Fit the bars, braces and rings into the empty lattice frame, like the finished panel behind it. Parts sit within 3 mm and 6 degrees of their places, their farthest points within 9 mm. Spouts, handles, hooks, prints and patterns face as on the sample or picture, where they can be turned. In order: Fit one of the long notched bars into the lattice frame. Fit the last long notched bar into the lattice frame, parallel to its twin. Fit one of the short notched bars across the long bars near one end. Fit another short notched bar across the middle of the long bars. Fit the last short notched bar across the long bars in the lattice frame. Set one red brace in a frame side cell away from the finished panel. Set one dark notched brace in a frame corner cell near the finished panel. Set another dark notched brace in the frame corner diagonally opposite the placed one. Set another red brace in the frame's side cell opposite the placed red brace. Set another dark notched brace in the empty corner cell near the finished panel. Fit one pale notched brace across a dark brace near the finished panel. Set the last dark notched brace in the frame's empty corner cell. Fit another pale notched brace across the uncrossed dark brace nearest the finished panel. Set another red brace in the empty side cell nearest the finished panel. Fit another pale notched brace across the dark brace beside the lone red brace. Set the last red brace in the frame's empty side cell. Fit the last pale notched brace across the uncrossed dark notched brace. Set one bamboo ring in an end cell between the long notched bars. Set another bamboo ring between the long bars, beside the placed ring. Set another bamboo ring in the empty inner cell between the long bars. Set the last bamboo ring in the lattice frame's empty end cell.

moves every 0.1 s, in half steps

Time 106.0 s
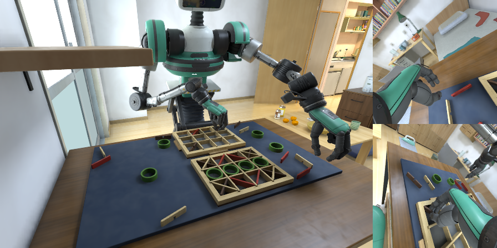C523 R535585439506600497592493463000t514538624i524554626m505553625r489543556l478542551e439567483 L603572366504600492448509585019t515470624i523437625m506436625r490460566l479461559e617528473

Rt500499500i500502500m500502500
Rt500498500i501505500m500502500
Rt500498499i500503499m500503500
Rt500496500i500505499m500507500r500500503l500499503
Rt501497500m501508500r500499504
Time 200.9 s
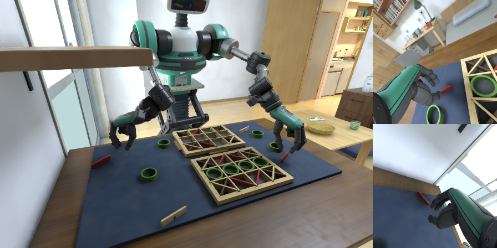C523 R446575382479598504404478519016t515531625i523562625m506562625r490540566l479539560e472555459 L585577385508599491428512569019t515470624i524436626m507436626r490460566l478461559e587520489

R443500481502534509500e503466449
R443500481502536509500e498462446
R444504482504536507500e492460443
R449508484502532506500e485460447
R460514488501524504500e483470459
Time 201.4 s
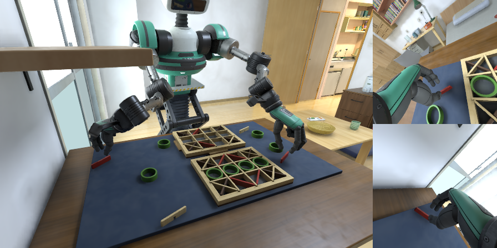C523 R430576377475596515418471549016t515531625i523562625m506562625r490540566l479539560e471544444 L585577385508599491428512569019t515470624i524436626m507436626r490460566l478461559e588520489

R475516493500516503500e485480474
R489510496
hold
hold
R498510501500500500500
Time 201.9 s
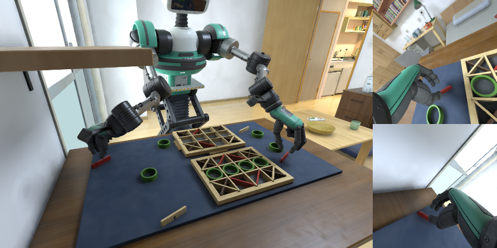C523 R428578377475595516421470553016t515531625i523562625m506562625r490540566l479539560e469542441 L585577385508599491428512569019t515470624i524436626m507436626r490460566l478461559e587520489

R498522501
R498526501e487510501
R501524502e486510502
R501520502e487508501
R500514500t500504500i500497500m500497500
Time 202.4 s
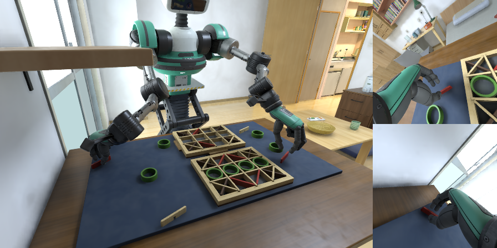C523 R428584377475595516421470553016t515531625i523562625m506562625r490540566l479539560e466544441 L585577385508599491428512569019t515470624i524436626m507436626r490460566l478461559e587520489

R498510501t500506500i500495500m500495500
R500506500t500506500i500495500
Rt500506500i500495500m500495500
Rt500505500i500495500m500495500
Rt500505500i500494500m500495500
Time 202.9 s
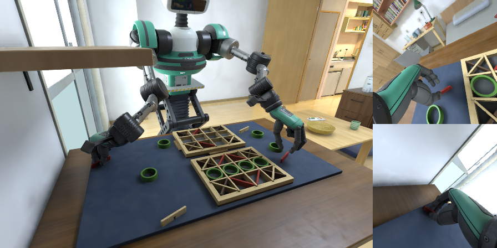C523 R428585377475595516421470553002t515538625i524555626m506556626r490540566l479539560e466544441 L585577385508599491428512569019t515470624i524436626m507436626r490460566l478461559e587520489

Rt500505498i500498499m500499499
Rt501513495i499495497m500496497r500500498l500501498
Rt502520492i498492496m499493496r500500497l501500497
R498498501t503521491i497490496m499490495
R498486501r500500497l501500497
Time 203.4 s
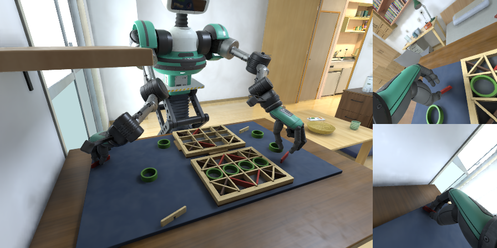C523 R427585377475595516421470553000t515541624i524555625m506555625r490540563l479539557e466544441 L585577385508599491428512569019t515470624i524436626m507436626r490460566l478461559e587520489

R501472502r500500497
R508466503500494500500t503519492l500500498e519500510
R517464507500486500500r500500497l500500498e524510521
R528464510500474500500e522524537
R537466512502466499500r500501497l500501498e514534546
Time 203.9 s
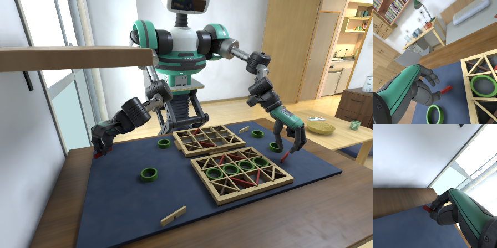C523 R432576378473596513414470542000t515541624i523555626m506555625r490540559l479539554e470546445 L585577385508599491428512569019t515470624i524436626m507436626r490460566l478461559e587520489

R543478513500462497500e504540550
R544492514500462497500e493542549
R542498514502462499500t502519492r500501498l500501498e483538547
R542500514502462499500e479534543
R542500514502462499500e473532539
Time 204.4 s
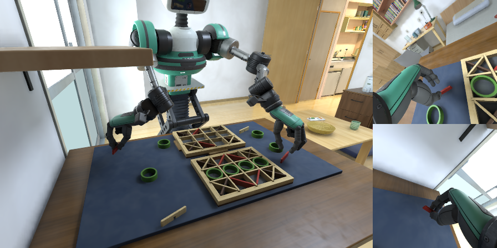C523 R444574382472596504405472509000t515541624i523555626m506555625r490542556l478541551e468556458 L585577385508599491428512569019t515470624i524436626m507436626r490460566l478461559e587520489

R542500514502464499500r499502499l500501500e469530535
R542500514502464499500e465526530
R542500514502462496500e463522527
R542500514502462496500e460518524
R542500514502462499500e469516525
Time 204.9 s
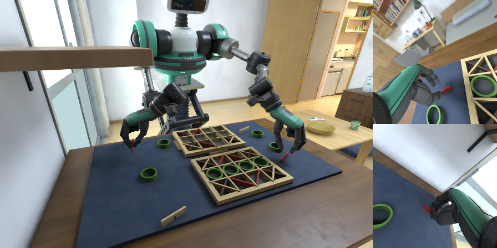C523 R455574385473596496407473475000t515541624i523555626m506555625r490543556l478542551e458563466 L585577385508599491428512569019t515470624i524436626m507436626r490460566l478461559e587520489

R542500514502462499500e481514527
R542500514503462497500
R540498512502464499500
R540500512502464499500
R539500514502462499500e472508517
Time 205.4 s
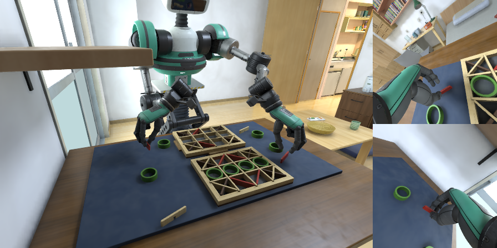C523 R465574388476597490419474447000t515541624i523555626m506555625r490543556l478542551e454566474 L585577385508599491428512569019t515470624i524436626m507436626r490460566l478461559e587520489

R540500515502462499500e469508514
R542500514504462499500
R540500512504462499500
R540498512502462499500
R542498514502462499500
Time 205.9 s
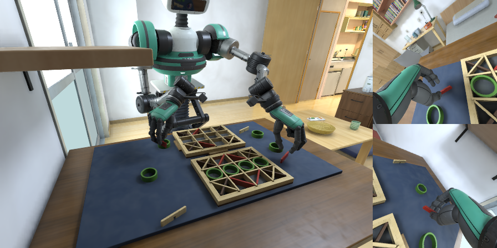C523 R478575392482597484446477419000t515541624i523555626m506555625r490543556l478542551e448568478 L585577385508599491428512569019t515470624i524436626m507436626r490460566l478461559e588520489

R542498514502462499500
R540500512503464500500e468500497
R540500512503464500500e450494477
R540500512503462500500e445492468
R540500512503462500500e457494479
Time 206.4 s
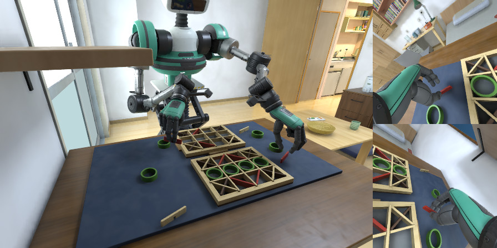C523 R489575395487597481477478405000t515541624i523555626m506555625r490543556l478542551e439567475 L585577385508599491428512569019t515470624i524436626m507436626r490460566l478461559e587520489

R540500512503462500500e476498494
R542498514502462499500e491500508
R540498512502462499500e492502507
R540498512503462500500
R540500512501462502500
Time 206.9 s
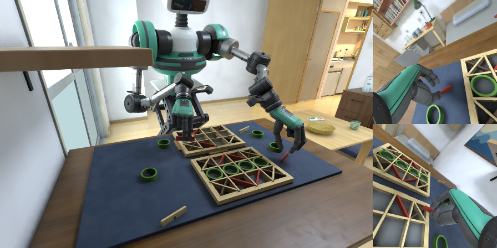C523 R499575399492598480508481402000t515541624i523555626m506555625r490543556l478542551e435567475 L585577385508599491428512569019t515470624i524436626m507436626r490460566l478461559e588520489

R540500512501462502500
R540498512501462502500
R540498512503462500500
R540500512503462500500t502518493
R542500511500462500500
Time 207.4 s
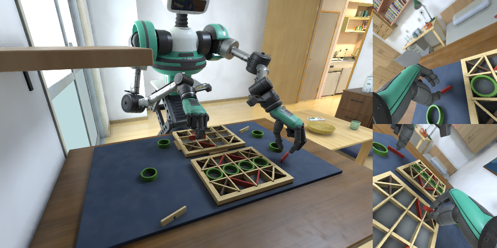C523 R512575402498598480545483412000t515541624i523555626m506555625r490543556l478542551e433566471 L585577385508599491428512569019t515470624i524436626m507436626r490460566l478461559e588520489

R542500511500462500500
R540500512501462502500
R540498512501464502500
R540498512501464502500
R540500512501462502500
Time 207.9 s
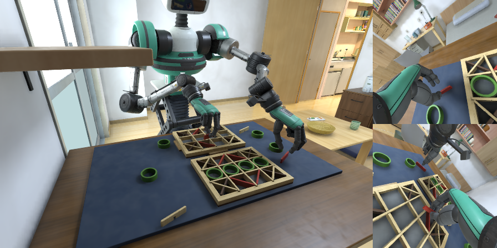C523 R523575406503598481572485433000t515540624i523555625m506555625r490543556l478542551e433564465 L585577385508599491428512569019t515470624i524436626m507436626r490460566l478461559e588520489

R540502512501462502500
R539504511500464500500
R532512509500470500500
R522516507500480500500
R511512504500490500500
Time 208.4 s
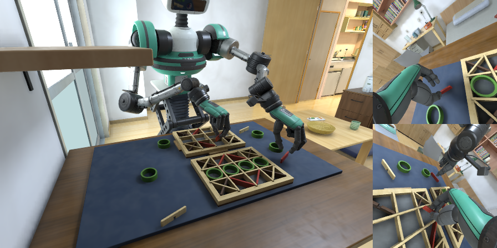C523 R531578408506598482587486453000t515540624i523555625m506555625r490543556l478542551e434562460 L585577385508599491428512569019t515470624i524436626m507436626r490460566l478461559e588520489

hold
hold
hold
R500504500501496504500
R500508500501492507500
R500508500501492504500
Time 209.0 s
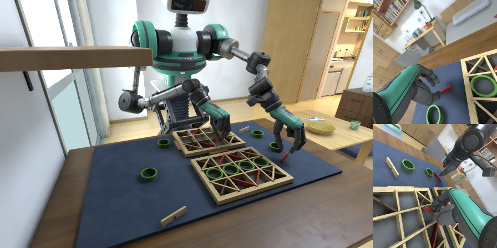C523 R531579408504599483590489458000t515540624i523555625m506555625r490543556l478542551e435561458 L585577385508599491428512569019t515470624i524436626m507436626r490460566l478461559e588520489

R500508500
R500506503500500500500
R502504506
R503502503507500496500
R499504498513500494500
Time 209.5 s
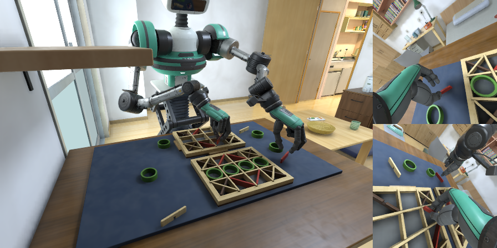C523 R532581408505599487590489458000t514540624i523555625m506555625r490543556l478542551e435561458 L585577385508599491428512569019t515470624i524436626m507436626r490460566l478461559e588520489

R497506497513500494500
R497510497512500495500
hold
hold
hold
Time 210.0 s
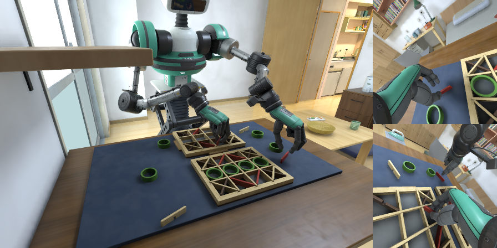C523 R531582408508599493590490457000t514540624i523555625m506555625r490543556l478542551e434561458 L585577385508599491428512569019t515470624i524436626m507436626r490460566l478461559e588520489

R500506500
R500512500
R500514500
R500514500
R498514501
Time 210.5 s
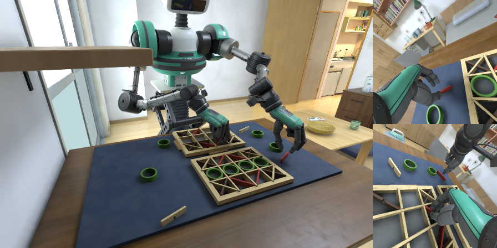C523 R531585408508599493590490457000t514540624i523555625m506555625r490543556l478542551e434561459 L585577385508599491428512569019t515470624i524436626m507436626r490460566l478461559e588520489

R498514501
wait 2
R498510501
hold
R498508501t502514495i499492497m500493497
R498504501t501505499i500497499m500497499
R500498500t500499500i500501500m500501500
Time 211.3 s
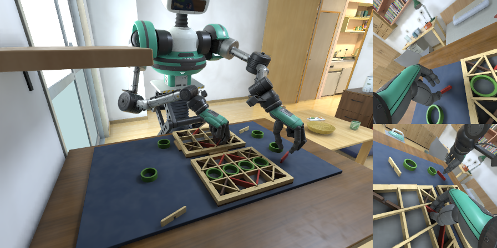C523 R531585408508599493590489457001t514540624i524556626m506556625r490543556l478542551e434561459 L585577385508599491428512569019t515470624i524436626m507436626r490460566l478461559e587520489

Rt500499500
Rt500498500i499502500m500502500
Rt500498500i500502500m500502500
Rt500495500i500504500m500505500r500499501l500499501
Rt501494500m500503500r500499502l500500503
Rt501494500i501504500r500498506l500499504
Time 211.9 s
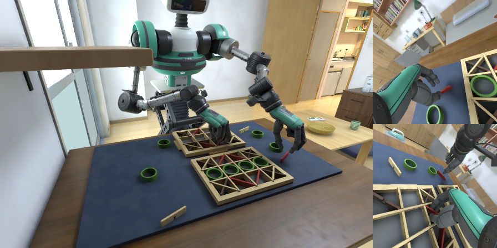C523 R531585408508599493590490457011t514534624i523559625m506561625r490542557l478541553e434561459 L585577385508599491428512569019t515470624i524436626m507436626r490460566l478461559e588520489

R500494500t501494500i501504500r500499504
R500474500t501492500i501508500m500504500r501497504l501497504
R500452497t500498500i501505500m500501500r500498503l501498503
R493452483499502498500t500501500i500501500r500499503l501499503
R480464462499506498500t500504500m500499500r500500502
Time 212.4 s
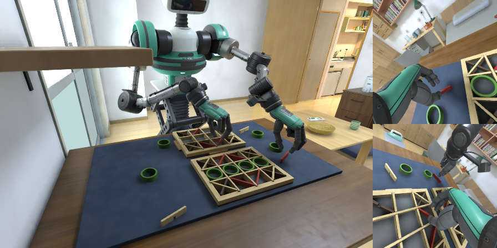C523 R530577406509599493589489456019t515529624i524564625m506562625r490539564l478539558e434560457 L585577385508599491428512569019t515470624i524436626m507436626r490460566l478461559e588520489

R466482434499512496500i500497500r500500502l501500502
R457494412498514494500r500500502
R451498402498516494500r500501501
R450498400498516494500r500501501
R451500402495516494500
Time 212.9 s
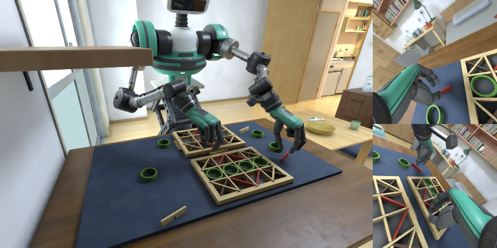C523 R519575381513599489582484445016t515532624i524562625m506562625r490540566l479539560e431557451 L585577385508599491428512569019t515470624i524436626m507436626r490460566l478461559e588520489

R451500402495516494500
R449500403495516494500
R449498403495516494500
R452500403496516495500
R452500403496516495500
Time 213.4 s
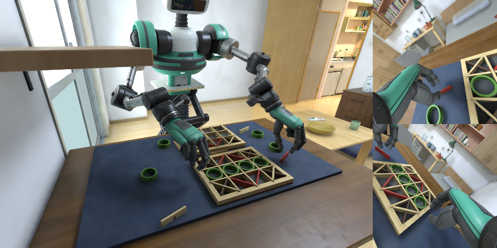C523 R506575355516598484572478434016t515532624i524562625m506562625r490540566l479539560e431552445 L585577385508599491428512569019t515470624i524436626m507436626r490460566l478461559e588520489

R452500403493516495500
R451500402493516495500
R452502403495516497500
R453506408495516497500
R464514425495514497500
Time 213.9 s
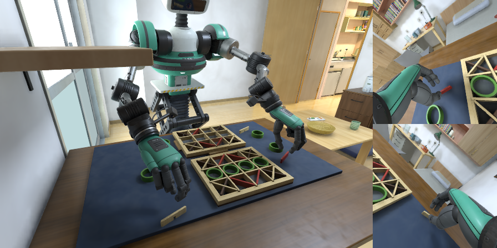C523 R493576329517596478561472426016t515532624i524562625m506562625r490540566l479539560e437543435 L585577385508599491428512569019t515470624i524436626m507436626r490460566l478461559e588520489

R475518447495510497500
R487514474
hold
hold
hold
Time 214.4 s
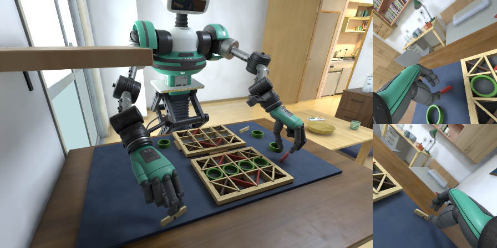C523 R490578324517595476558470424016t515532624i524562625m506562625r490540566l479539560e440539432 L585577385508599491428512569019t515470624i524436626m507436626r490460566l478461559e588520489

R501510502
R501520502
R501524502
R501524502
R501520502
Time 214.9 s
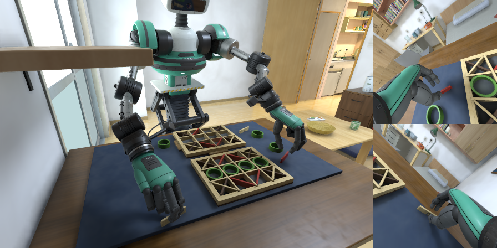C523 R490584324517595475558470425016t515532624i524562625m506562625r490540566l479539560e441540433 L585577385508599491428512569019t515470624i524436626m507436626r490460566l478461559e588520489

R501516502t500503500i500498500m500497500
R500510500t500505500i500496500m500495500
Ri500496500m500495500
Rt500504500i500496500m500495500
Rt500504500i500496500m500495500
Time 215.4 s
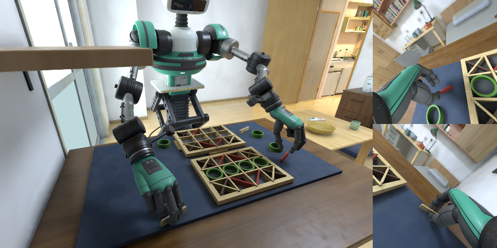C523 R491586324517595475558470425005t515537624i524557625m506556625r490540566l479539560e442540433 L585577385508599491428512569019t515470624i524436626m507436626r490460566l478461559e588520489

Rt500504500i500495500m500495500
Rt499500500i500495500m500495500
Rt500505498i499499499m500498498
Rt501513495i498496498m500496497r500500498l500500498
R500498500t502521492i498494497m499493496r500500497
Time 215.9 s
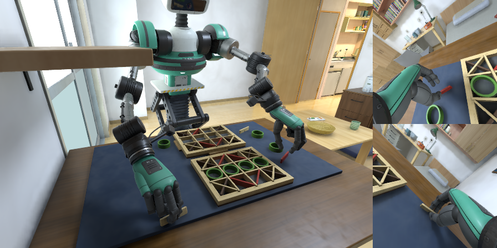C523 R491586324517595475558470425001t515539624i524555625m506554625r490540565l479539559e442540433 L585577385508599491428512569019t515470624i524436626m507436626r490460566l478461559e588520489

R500486500t502520492i498491497m499491496l501500497
R500472503i498491496m499491495r500500497
R500466521501498502500r500500497l501501497
R502466541501494504500
R503466570500490506500r500500497l500500498
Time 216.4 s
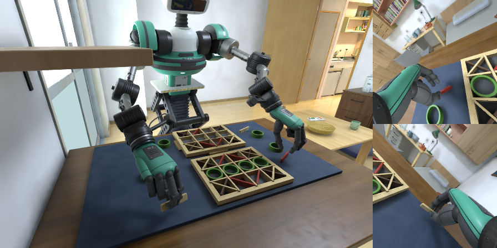C523 R491578330516596476561471426000t515540624i523555625m506553625r490540561l479540555e437543435 L585577385508599491428512569019t515470624i524436626m507436626r490460566l478461559e588520489

R504466592501486507500l500500498
R503478604501484507500r500501497l500500498
R505490605501482507500
R506498604501482507500l500501498
R506500604501484507500r499501498
